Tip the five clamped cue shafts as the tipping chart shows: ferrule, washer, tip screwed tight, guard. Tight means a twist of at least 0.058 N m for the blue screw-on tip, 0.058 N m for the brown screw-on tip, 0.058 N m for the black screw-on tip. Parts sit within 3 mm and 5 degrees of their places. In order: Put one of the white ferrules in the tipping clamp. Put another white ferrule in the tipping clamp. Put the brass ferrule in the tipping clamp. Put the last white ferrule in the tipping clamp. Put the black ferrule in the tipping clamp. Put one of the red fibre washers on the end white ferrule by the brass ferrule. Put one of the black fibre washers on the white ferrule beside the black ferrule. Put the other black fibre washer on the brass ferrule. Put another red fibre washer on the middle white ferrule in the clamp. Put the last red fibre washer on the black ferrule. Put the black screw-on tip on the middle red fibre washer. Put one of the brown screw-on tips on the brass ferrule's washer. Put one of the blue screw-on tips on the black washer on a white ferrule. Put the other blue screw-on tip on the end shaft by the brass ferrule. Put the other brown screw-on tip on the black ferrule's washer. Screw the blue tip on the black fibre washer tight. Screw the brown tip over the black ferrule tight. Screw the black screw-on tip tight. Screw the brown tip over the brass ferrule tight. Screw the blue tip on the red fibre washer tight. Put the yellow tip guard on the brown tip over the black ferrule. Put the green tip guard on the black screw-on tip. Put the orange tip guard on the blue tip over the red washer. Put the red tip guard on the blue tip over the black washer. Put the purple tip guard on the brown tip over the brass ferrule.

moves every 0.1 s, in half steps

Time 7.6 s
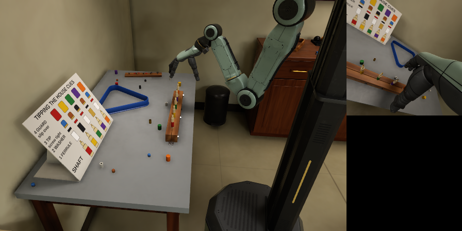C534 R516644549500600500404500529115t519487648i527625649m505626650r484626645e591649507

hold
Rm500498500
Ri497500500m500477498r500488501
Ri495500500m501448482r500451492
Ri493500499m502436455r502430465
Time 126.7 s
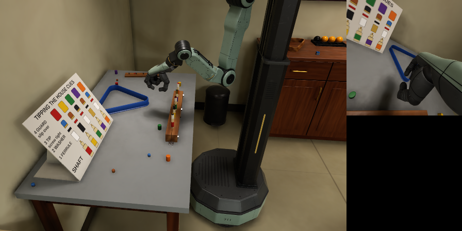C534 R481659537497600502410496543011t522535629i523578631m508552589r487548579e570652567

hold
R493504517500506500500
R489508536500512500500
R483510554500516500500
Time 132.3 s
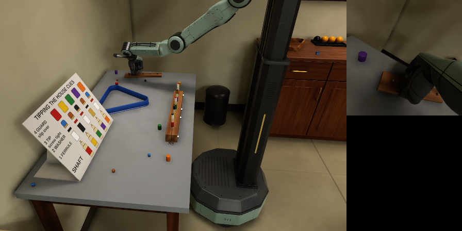C534 R434694665501600503524497597002t522540629i524571631m508552589r487548579e508617601

R500502497t500504500i501494500
R500502497t500504500i501495500
R500504497t500500499i500499499
Rt501502498i501497497m500500498r500500499
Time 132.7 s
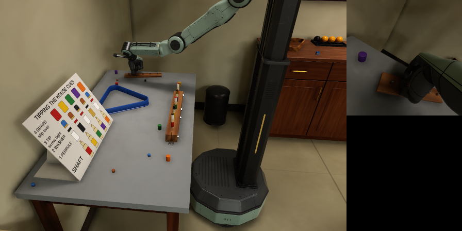C534 R434694665501600503524497597000t522543630i525567632m508552589r487548579e508617601

Rt501503497i501496497m500500496r500500496
hold
Rm500500496r500500496
Rm500500496r500500497
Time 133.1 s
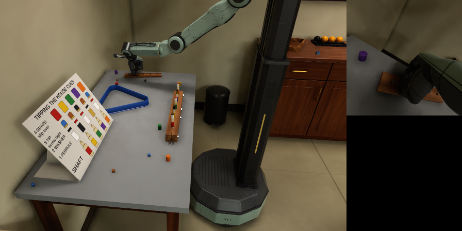C534 R434694665501600503524497597000t523542628i525568630m508553585r487548575e508617601

Rm500500496r500500497
Rm500500496r500501497
R500500500
R501494498t500504499m500501497r500501498
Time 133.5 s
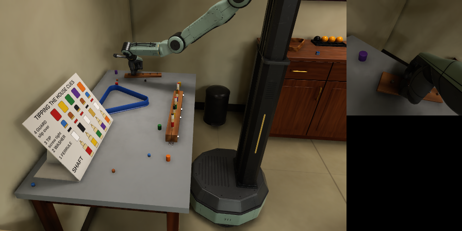C534 R434694665501600503524497597000t523542628i525567630m508553580r487549571e508617601

R501486496501500498500t500503499i500496499r500501498
R503482492t500502499i500497499m500501500r500501500
R507480488m500499502r500500501
R508480479500496500500m500499503r500500502
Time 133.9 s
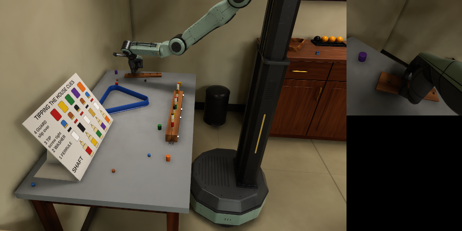C534 R434691663501600504524496597000t522542629i525567631m508554579r487550570e510620599

R512478469500490500500
R518478459500486500500
R524480450500482500500t500503499r500500501
R527482443500478500500
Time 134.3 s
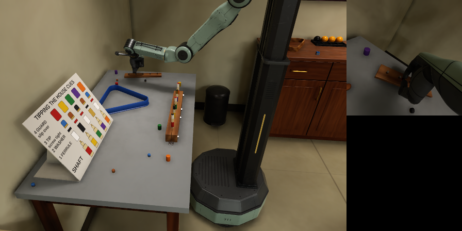C534 R438686655500600504514496599000t522542629i525567631m508553581r487550572e520630593

R529484432500474500500t500504498i500496498m500500499r500500499
R534484426498472499500i501496498m500501498
R537486418500470497500r500500498
R538486414501470498500m500501498r500501498
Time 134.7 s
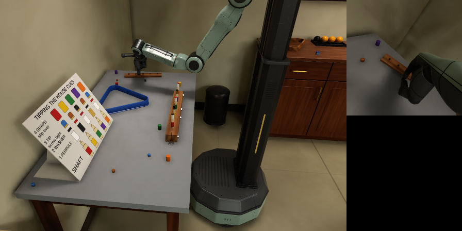C534 R445682641500600504496496600000t522542629i525567631m508553580r487550571e534641584

R539486409498470499500
R537484408498472499500
R537486408498472499500
R537486408498472499500
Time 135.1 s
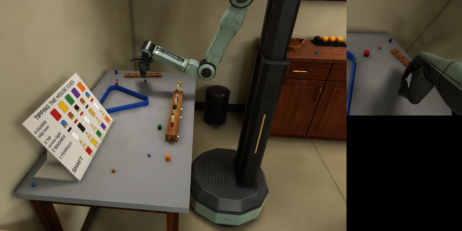C534 R454678619499600504471495596000t522542629i525567631m508554578r487551569e549648577

R537486408498472499500
R535484407498474499500
R535484407498474499500
R535486407498474499500
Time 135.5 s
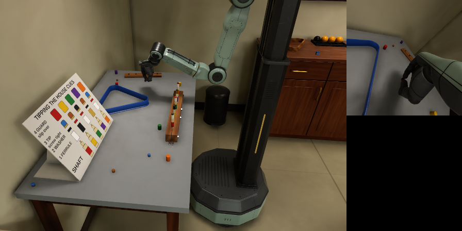C534 R462675598498600504452495588000t522542629i525567631m508554578r487551569e562651572

R535486407498474499500
R535486407497472498500
R535486407497472498500
R537484408498474499500
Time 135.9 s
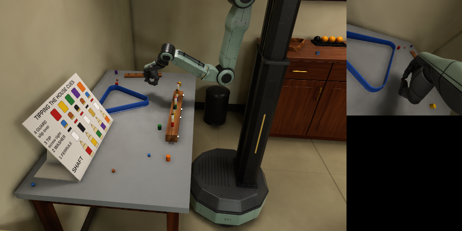C534 R470671578498600504436496576000t522542629i525567631m508554578r487551569e571652571

R539484409498474499500
R539486409498472499500
R540486408497472498500
R541486409497472498500
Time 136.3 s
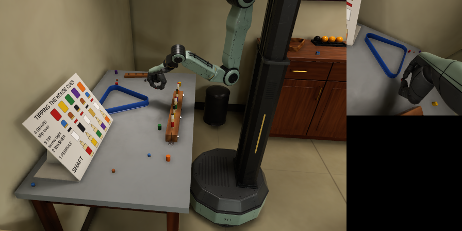C534 R479668558497600503421496562000t522542629i525567631m508554578r487551569e577652572

R541484409498470499500
R543484410498468499500
R545486411497468498500
R546488413497468498500
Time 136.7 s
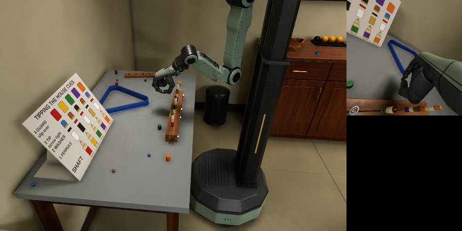C534 R489664539496600503409496542000t522542629i525567631m508554578r487551569e580652573

R548490414498466499500
R547490415498466499500
R539496427497470498500
R531502441497478498500
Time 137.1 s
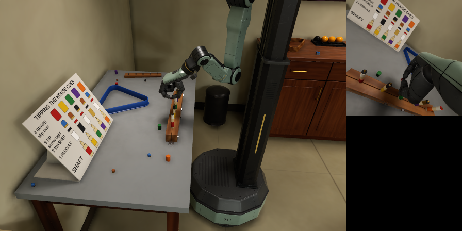C534 R499662521496600502402496519000t522542629i525567631m508554578r487551569e580652573

R521506461498488499500
R513510475498494499500
R505510486t501503499
R502506494t501502499i500497498m500499501r500499501
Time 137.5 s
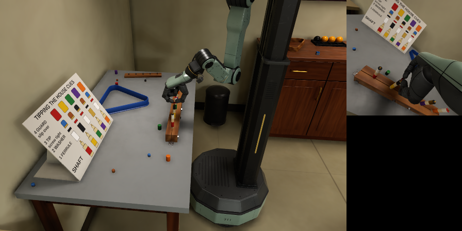C534 R503664515496600501401496513000t522542629i525567631m508554578r487551569e580652573

Rm500499502r500499502
Rm500499503
R500500500t500503499r500499502
hold
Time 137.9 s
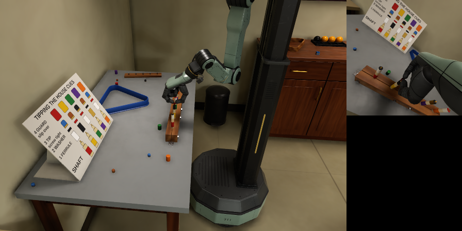C534 R503664515497600501401496513000t523542629i525567631m508553581r487550571e580652573

hold
R499502502
R498504503
R498506503
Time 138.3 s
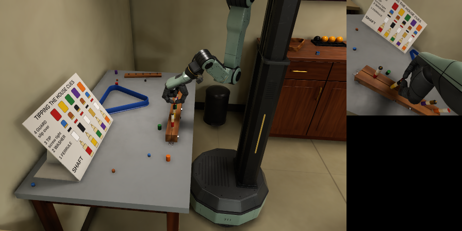C534 R502665515497600501401497513000t522542629i525567630m508553581r487549572e580652574

R499506502
R502506501
R502508501
R500508500
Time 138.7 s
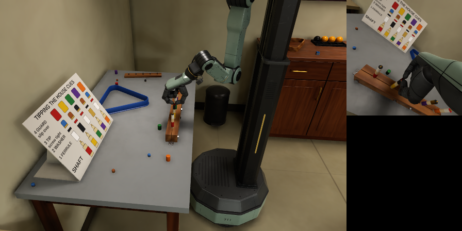C534 R502666515497600501401496513000t522542629i525567631m508553581r487549572e581652575

R500508500
hold
hold
hold
R500502500t500501499i500499499
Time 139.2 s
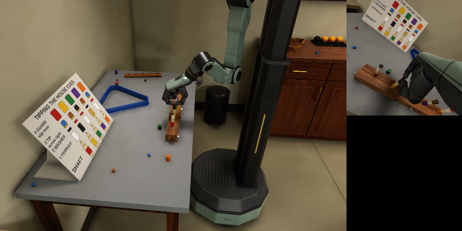C534 R502667515497600501401497513000t522542629i525567631m508553581r487549572e581652575

Rt500499500i500499500
Ri500501500
Rt500499500
Rt500498500i500503500m500500501r500500501
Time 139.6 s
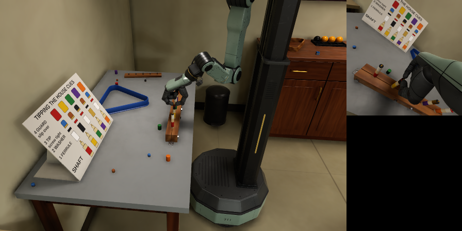C534 R502668515497600501401497513000t522541629i525568630m508553581r487549572e581652575

Rt500495500i499507500m500500503r500499504
Rt500492501i499510500r500499505
R500498500t500494500i499508500m500500503r500499505
R498486503t500498500m500500505
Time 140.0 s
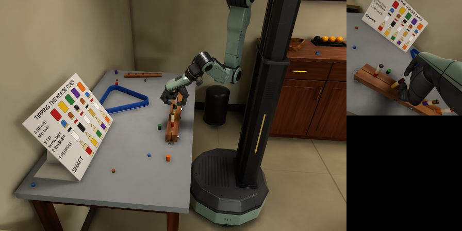C534 R502667515497600501401497513012t522534629i524578631m508552585r487548578e581652575

R492472511m500500505r500500502
R478472531500496500500
R465478551500492500500
R457492563500488500500
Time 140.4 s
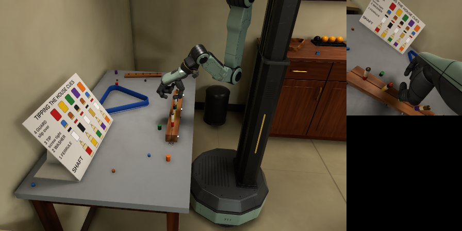C534 R496662523497600500400497509012t522535629i523578631m508552589r487548579e581652574

R453504567500486500500
R455512569502486501500
R457516570502488501500
R458520571502488501500
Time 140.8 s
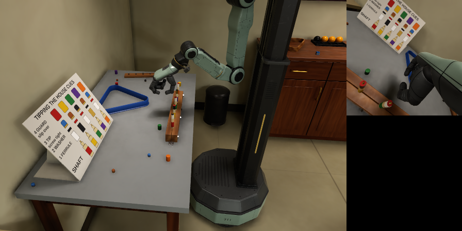C534 R486665539498600500400498498012t522535629i523578631m508552589r487548579e584652575

R463522572500488503500
R464522573500488503500
R468522575502488501500
R471524578502486501500
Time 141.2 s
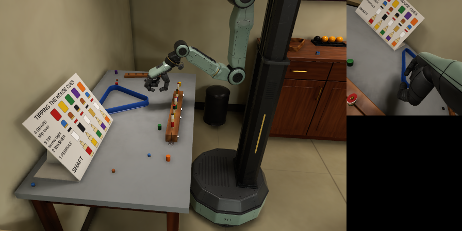C534 R480669553497600500401497490012t522535629i523578631m508552589r487548579e586652574

R473526582500486500500
R475528586500488500500
R477528590502488501500
R479530594502486501500
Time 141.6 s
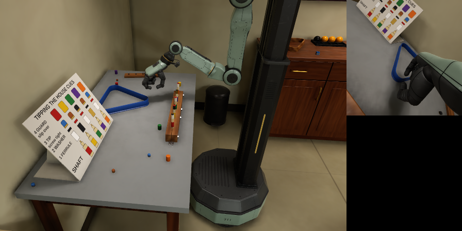C534 R473676574497600499403497477012t522535629i523578631m508552589r487548579e582652572

R482530593502484501500
R481528595502484501500
R479526594502484501500
R478524595501484498500
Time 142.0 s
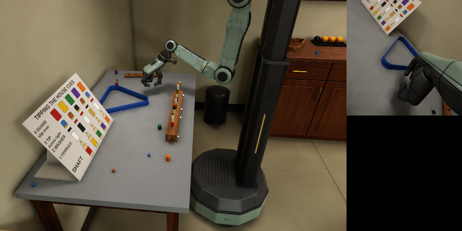C534 R469682595497600498406496465012t522535629i523578631m508552589r487548579e573652575

R475522596501484498500
R473518594502484501500
R472514593502482501500
R469510594501480498500
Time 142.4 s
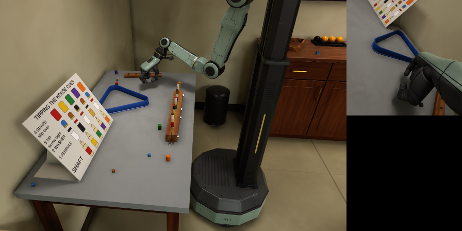C534 R463686613497600498411496454012t522535629i523578631m508552589r487548579e559649586

R466508594501480498500
R466508594502480501500
R468508585502480501500
R473510572503482500500
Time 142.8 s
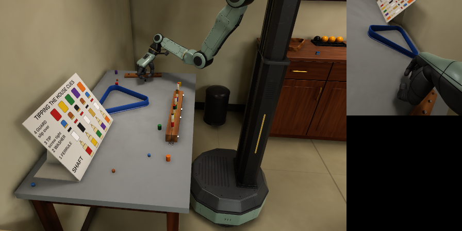C534 R455688636498600497421496439012t522535629i523578631m508552589r487548579e544641602

R480514552503488500500
R488516533502494501500
R494514518
R497510508
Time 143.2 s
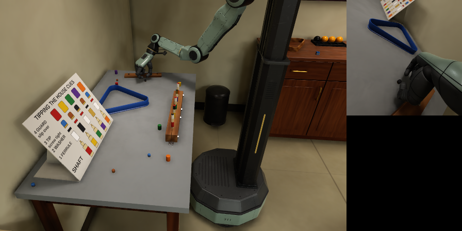C534 R453691642497600498424497435012t522535629i523578631m508552589r487548579e538636610

R499506502
hold
hold
hold
R502506497
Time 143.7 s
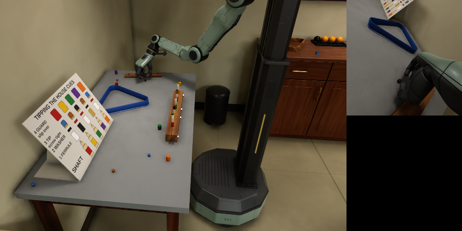C534 R452692642497600498424497435012t522535629i523578631m508552589r487548579e538636610

R505512494498500499500
R505518494
R501520498
R500518500
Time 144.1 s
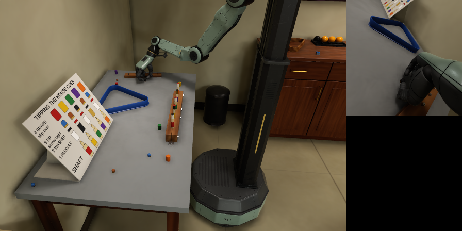C534 R453696641498600497424497436012t522535629i523578631m508552589r487548579e538636609

R502514501
R502508501
R500504500
hold
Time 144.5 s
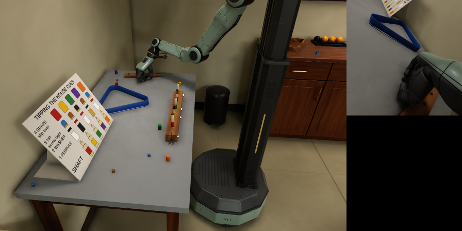C534 R453698642498600497424497436011t522535629i523578631m508552589r487548579e538636610

hold
Rt500504500i500496500
Rt500505500i500495500
Ri500495500
Ri501495500
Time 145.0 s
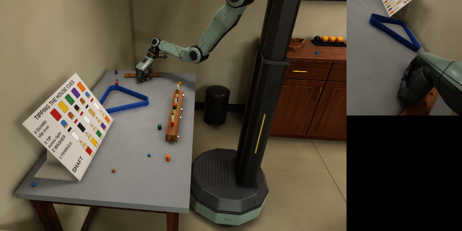C534 R453698642498600497424497436005t522539629i524573631m508552589r487548579e538636609

Ri501495500
Rt500501500i501495500
Rt500502500i500495500
Rt500500499i500499499
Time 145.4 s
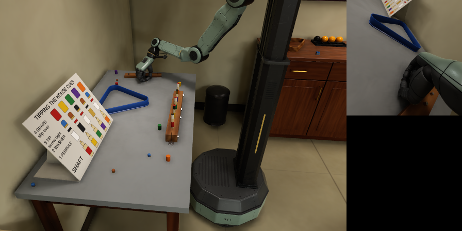C534 R453697642498600497424497436001t522540629i524568631m508552589r487548579e538636609

Rt500502498i500498498m500500498r500500499
Rt501504497i501497497m500500496r500500496
hold
Rt501505499i501496499m500500496r500500496
